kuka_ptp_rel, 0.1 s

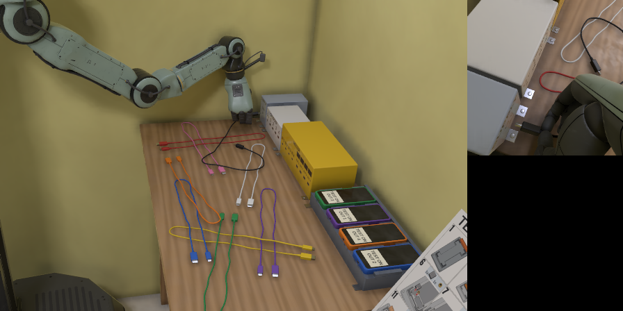R joints -19 46 62 -11 -103 126, 769 204 29, 33 44 -83, -19 -83 -52, 0, tips 22 46 129, 25 64 131, 8 52 86, -13 48 76. Torso joints 551. Base. Camera 123 -1372 830, 31 81 -49, 94 -33 5

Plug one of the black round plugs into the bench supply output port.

PTP_REL {A1 0.30, A2 0.66, A3 -1.15, A4 0.56, A5 -0.04, A6 -0.13}
